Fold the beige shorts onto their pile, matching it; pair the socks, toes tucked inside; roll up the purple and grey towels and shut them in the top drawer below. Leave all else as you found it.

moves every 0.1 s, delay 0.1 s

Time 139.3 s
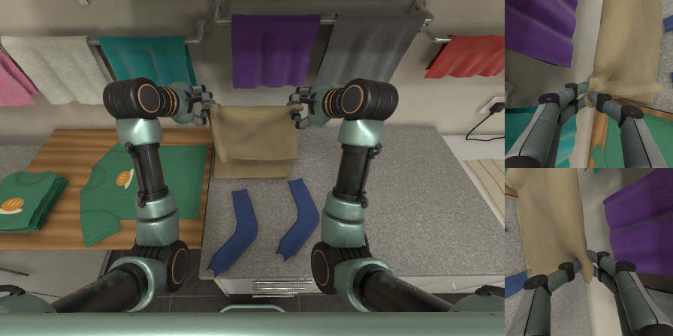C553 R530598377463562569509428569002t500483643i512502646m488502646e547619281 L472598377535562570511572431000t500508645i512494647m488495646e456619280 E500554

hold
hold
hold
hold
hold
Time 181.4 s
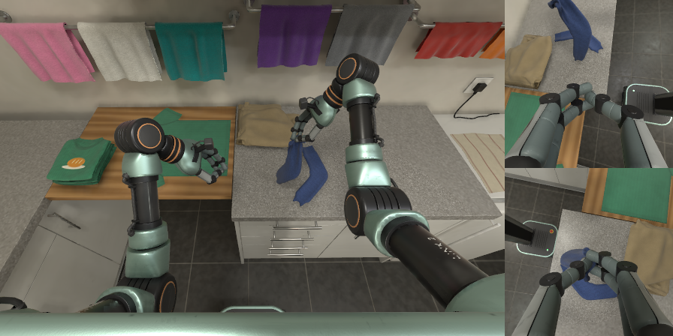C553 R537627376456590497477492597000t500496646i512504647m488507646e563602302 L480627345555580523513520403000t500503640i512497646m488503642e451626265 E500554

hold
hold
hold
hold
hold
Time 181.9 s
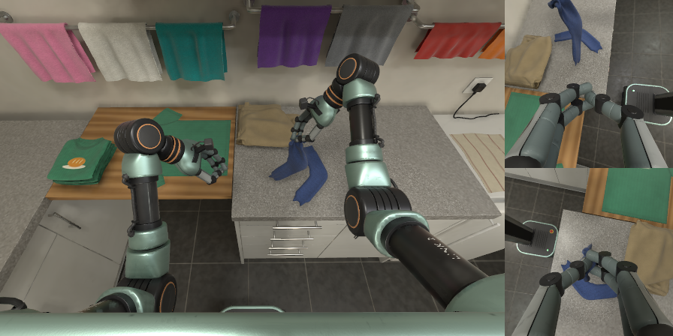C553 R537627376456590497477492597000t500496646i512504647m488507646e563603303 L480627345555580524513520403000t500503640i512497646m488503642e451626266 E500554

R504498495503502500500
R508497489506503500500
R513497484509505500500
R515497481511506500500
R517498481512506500500
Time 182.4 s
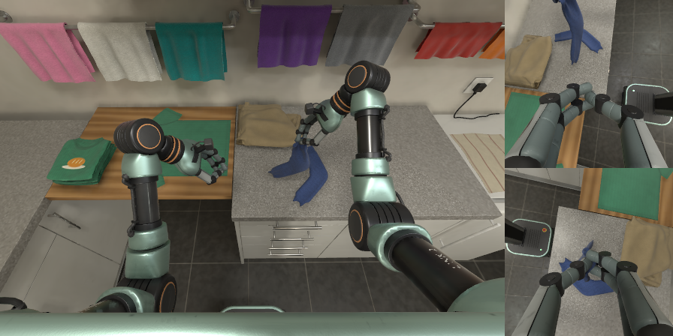C553 R542626371456589511484480597000t500497646i512504647m488507646e568611294 L480627345555580524513520403000t500503640i512497646m488503642e451626266 E500554

R517498482512506500500
R516498482511506500500
R516498481512506500500t500530479
R516498481512506500500
R517498481512507500500
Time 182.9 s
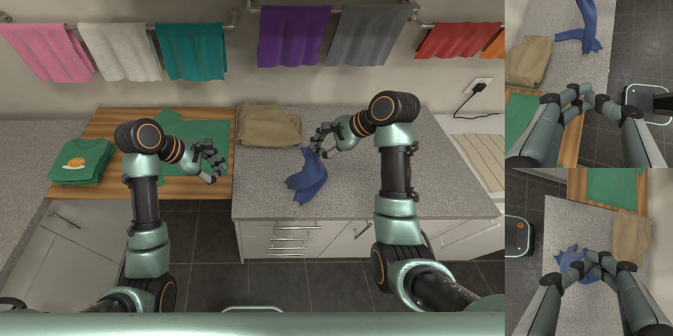C553 R551625363459584535494460591000t500497646i512504647m488507646e580620277 L480627345555580524513520403000t500503640i512497646m488503642e451626266 E500554

R517497481512507500500
R517497481512506500500
R516498481512506500500
R515498482511506500500
R512498486509505500500
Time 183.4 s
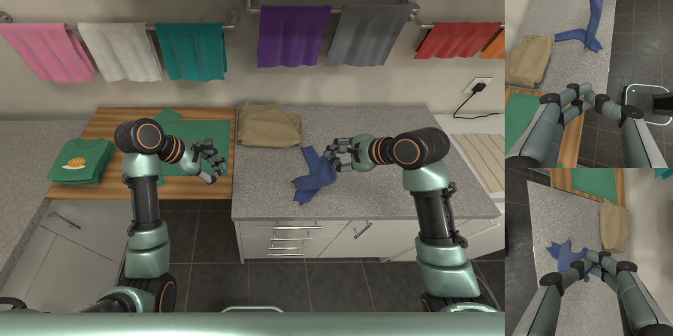C553 R560624355465575556504441581000t500497646i512504647m488507646e600620255 L480627345555580524513520403000t500503640i512497646m488503642e451626266 E500554

R508498490507503501500
R503499494
hold
hold
hold
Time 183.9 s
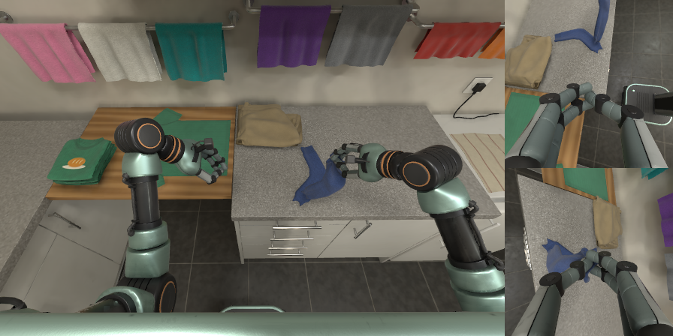C553 R562624352465571562507436577000t500497646i512504647m488507646e607616249 L480627346555580524513520403000t500503640i512497646m488503642e451626267 E500554

hold
hold
R499499498
R499499497
hold
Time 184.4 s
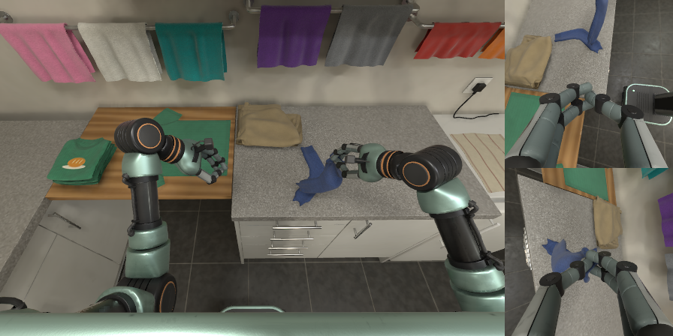C553 R562624352465571562507436577000t500497646i512504647m488507646e607616248 L480627345555580524513520403000t500503640i512497646m488503642e451626267 E500554

hold
R499499499
hold
hold
hold
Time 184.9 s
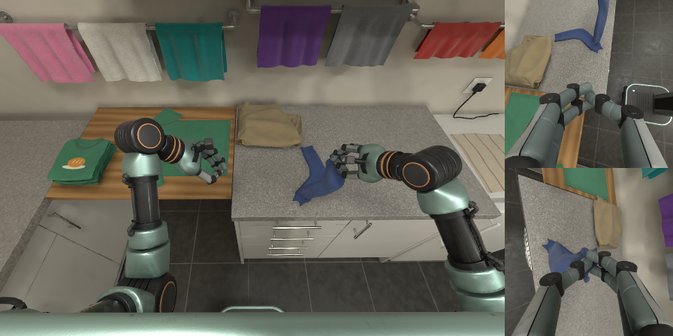C553 R562624352466571562507436577000t500497646i512504647m488507646e607616248 L480627345555580524513520403000t500503640i512497646m488503642e451626266 E500554

hold
hold
hold
hold
hold
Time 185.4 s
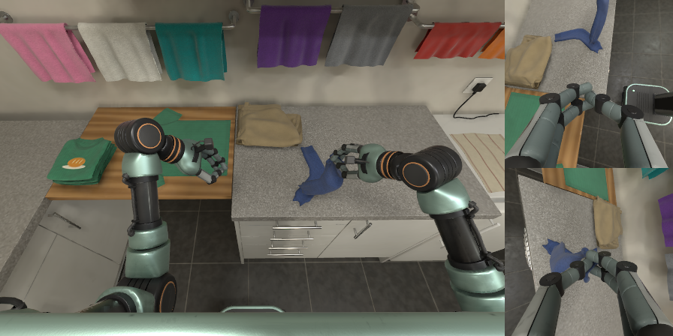C553 R562624352465571562507436577000t500497646i512504647m488507646e607616248 L480627345555580524513520403000t500503640i512497646m488503642e451626266 E500554

hold
hold
hold
hold
hold
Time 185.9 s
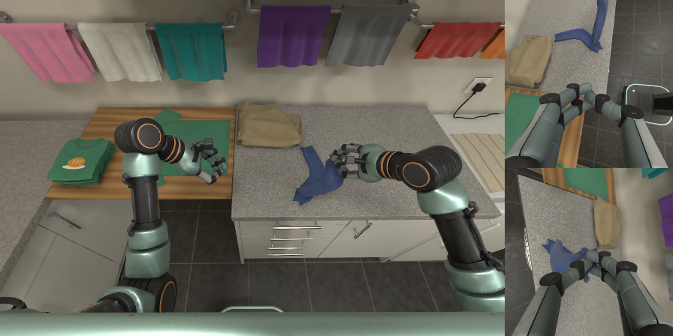C553 R562624352465571562507436577000t500497646i512504647m488507646e607616248 L480627345555580524513520403000t500503640i512497646m488503642e451626266 E500554

hold
hold
hold
hold
hold
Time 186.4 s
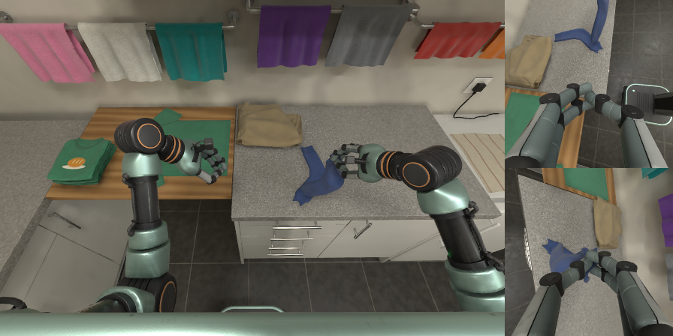C553 R562624352465571562507436577000t500497646i512504647m488507646e607616248 L480627345555580524513520403000t500503640i512497646m488503642e451626266 E500554

hold
hold
hold
hold
hold
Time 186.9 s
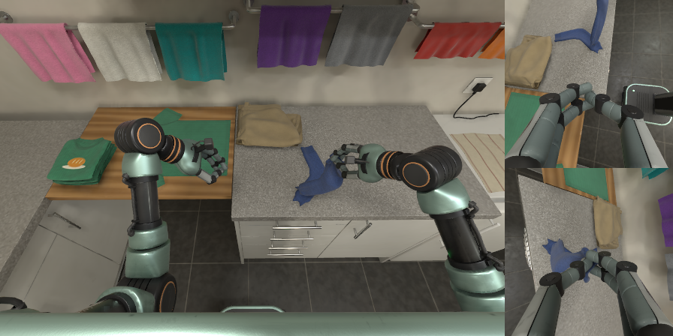C553 R562624352465571562507436577000t500497646i512504647m488507646e607616248 L480627345555580524513520403000t500503640i512497646m488503642e451626266 E500554

hold
hold
hold
hold
hold
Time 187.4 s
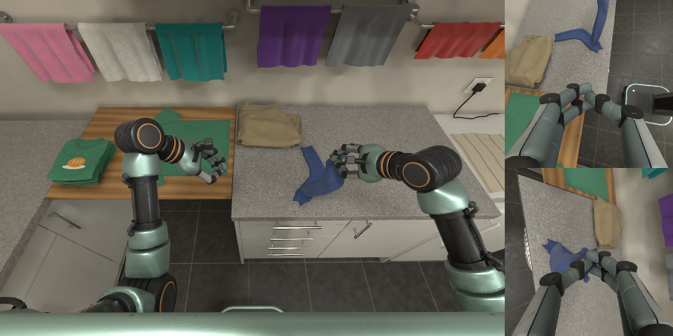C553 R562624352465571562507436577000t500497646i512504647m488507646e607616248 L480627345555580524513520403000t500503640i512497646m488503642e451626266 E500554

hold
hold
hold
hold
hold
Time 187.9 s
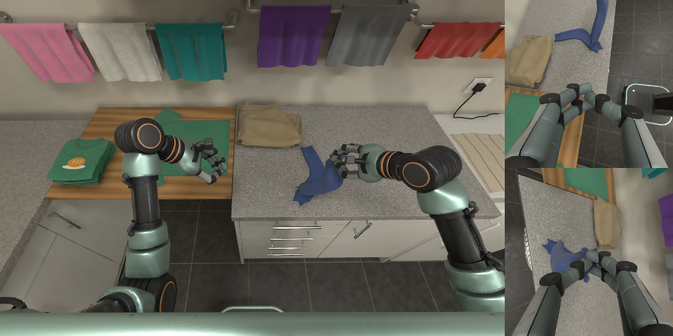C553 R562624352465571562507436577000t500497646i512504647m488507646e607616248 L480627345555580524513520403000t500503640i512497646m488503642e451626266 E500554

hold
hold
hold
hold
hold
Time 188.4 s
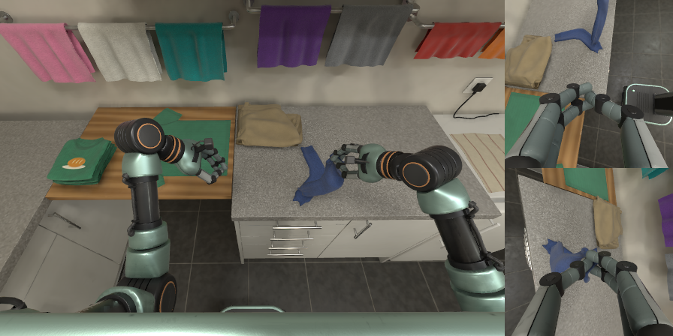C553 R562624352465571562507436577000t500497646i512504647m488507646e607616248 L480627345555580524513520403000t500503640i512497646m488503642e451626266 E500554

hold
hold
hold
hold
hold
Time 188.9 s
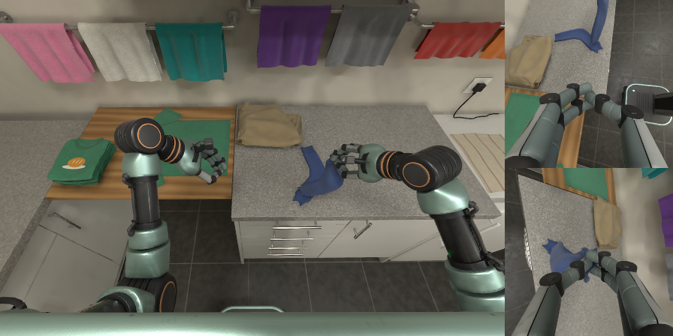C553 R562624352465571562507436577000t500497646i512504647m488507646e607616248 L480627345555580524513520403000t500503640i512497646m488503642e451626266 E500554

hold
R499499498498500500500
R499499497496499500500
R499499496493498500500
R499499495492497501500
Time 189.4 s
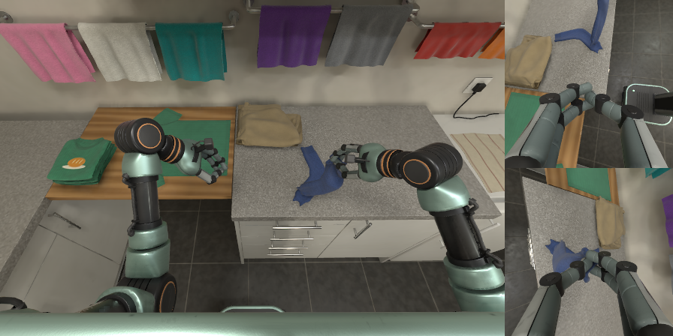C553 R562624351465574557506441580000t500497646i512504647m488507646e607616251 L480627346555580524513520403000t500503640i512497646m488503642e451626267 E500554

R499499495491497501500
R499500495490497501500
R499500495490497501500
R499499495491497501500
R499499495491497501500
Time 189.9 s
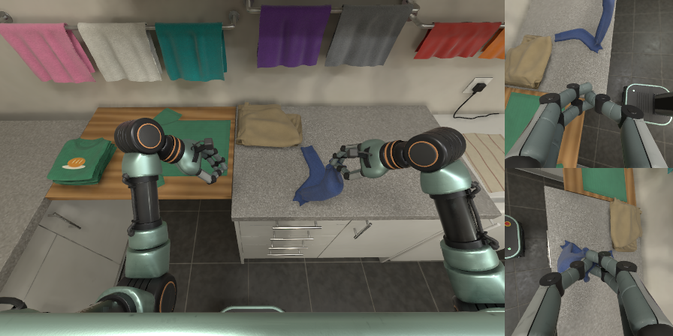C553 R561625349460582542502455589000t500497646i512504647m488507646e606616258 L480627345555580524513520403000t500503640i512497646m488503642e451626266 E500554

R499500495491497501500
R499500496492498501500
R499499497494499501500
R499499497
hold
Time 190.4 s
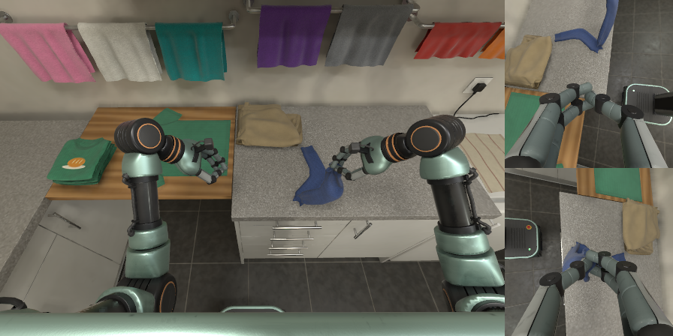C553 R561625347458585531500466594000t500497646i512504647m488507646e603616263 L480627345555580524513520403000t500503640i512497646m488503642e451626266 E500554

hold
hold
hold
hold
hold
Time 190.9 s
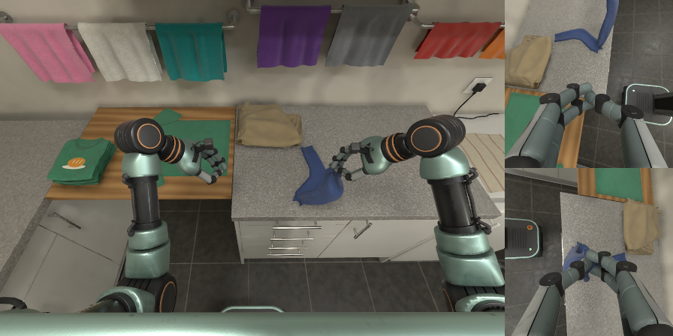C553 R561625347458585531500466594000t500497646i512504647m488507646e603616263 L480627345555580524513520403000t500503640i512497646m488503642e451626266 E500554

hold
R499503497499499500500
R500508496
R500513500499498500500
R501514505499497500500
R501513511500497500500
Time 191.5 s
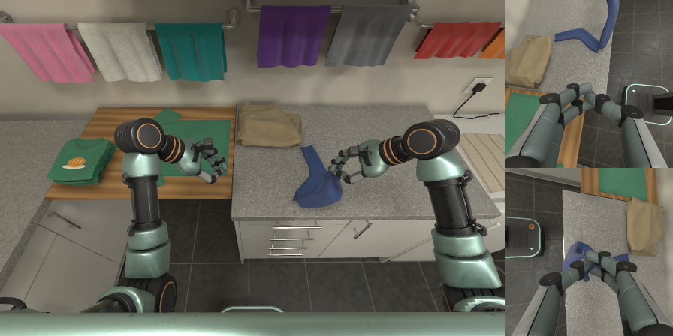C553 R561630348457586528497468595000t500497646i512504647m488507646e601617263 L480627345555580524513520403000t500503640i512497646m488503642e451626267 E500554

R502511515500498499500
R502509517500498500500
R502509517500498500500
R503510516500498500500
R503511516500498499500
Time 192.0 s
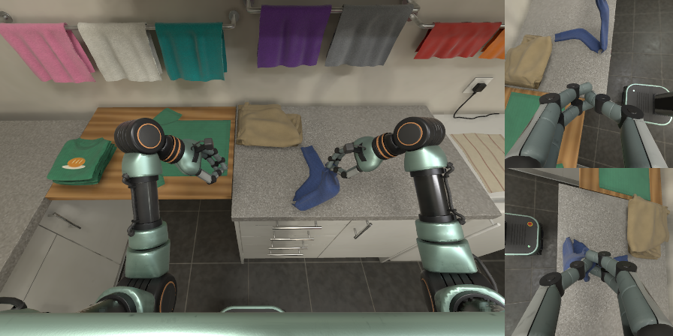C553 R563636356456586526493468595000t500497646i512504647m488507646e596618269 L480627345555580524513520403000t500503640i512497646m488503642e451626266 E500554

R502512515501498499500
R502513515501498500500
R502514515500498500500
R502513515500498500500
R502513514500498500500
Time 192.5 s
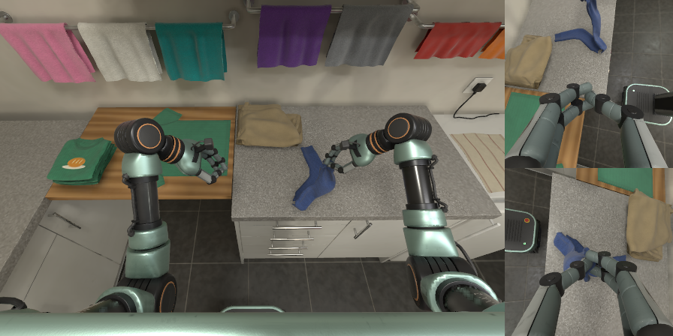C553 R564643365455586524489468594000t500497646i512504647m488507646e591618275 L480627345555580524513520403000t500503640i512497646m488503642e451626266 E500554

R502513514501498500500
R502513514501498499500
R502513515501498499500
R502513515501498500500
R502513514501497500500
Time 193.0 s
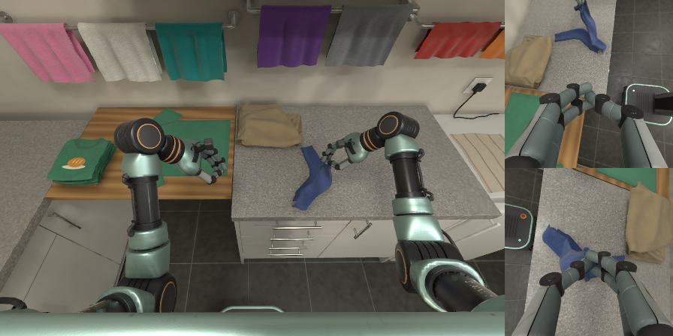C553 R565651373454586522485468594000t500497646i512503647m488507646e587616282 L480627345555580524513520403000t500503640i512497646m488503642e451626266 E500554

R502513514501497500500
R502512515501497500500
R502512515500497500500
R502512515501497499500
R502513515501498499500
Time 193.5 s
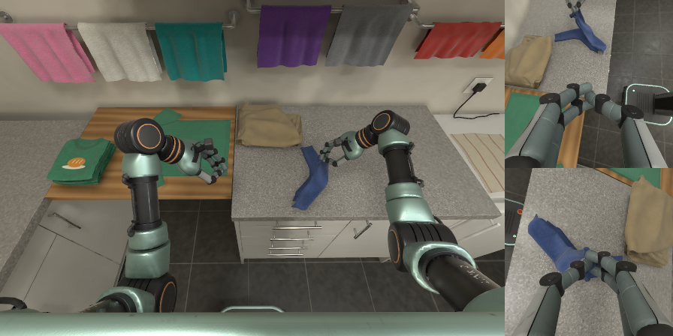C553 R567658381452586520480467592000t500497645i512503647m488507646e584611290 L480627345555580524513520403000t500503640i512497646m488503642e451626266 E500554

R501512514501498500500
R501509511501498500500
R501506507
hold
hold
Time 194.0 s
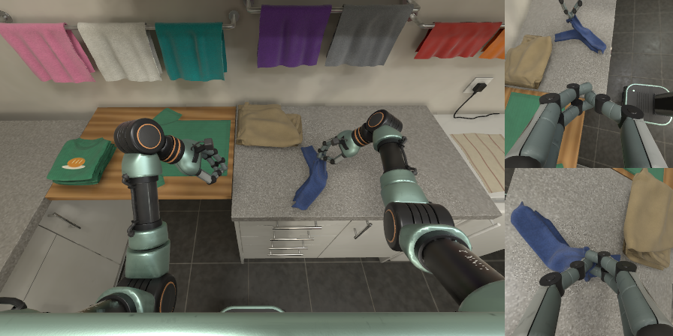C553 R567663387452585520477466591000t500497645i512503647m488507646e582606296 L480627345555580524513520403000t500503640i512497646m488503642e451626266 E500554

hold
hold
R500499498
R500499496 B502500500
R500499494 B504500500
R500499492 B507500500
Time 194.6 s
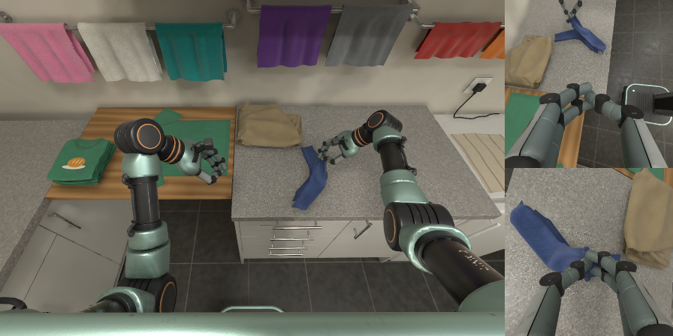C553 R567663386452585520478466591000t500497645i512503647m488507646e582607296 L480627345555580524513520403000t500503640i512497646m488503642e451626267 E500554

R500499491 B508501500
R500499490 B510501500
R500500488 Li500501500 B511501500
R500499486500499500500 B513500500
R500499485 B514500500
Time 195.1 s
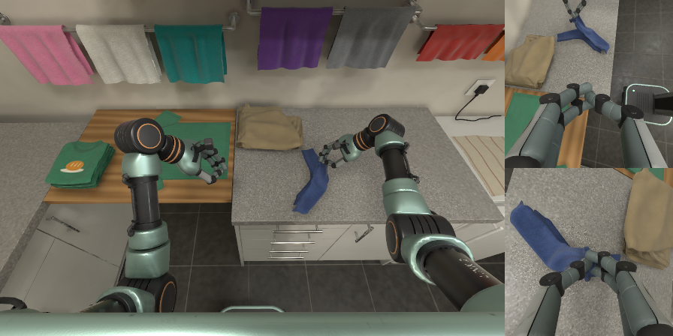C553 R568663381452586520477466591000t500497645i512503647m488507646e584611290 L480627345555580524513520403000t500503640i512497646m488503642e451626267 E500554

R500499484 B515501500
R501499483 B515501500
R500499483 B516501500
R500498482 B517501501
R500499482 B517501500
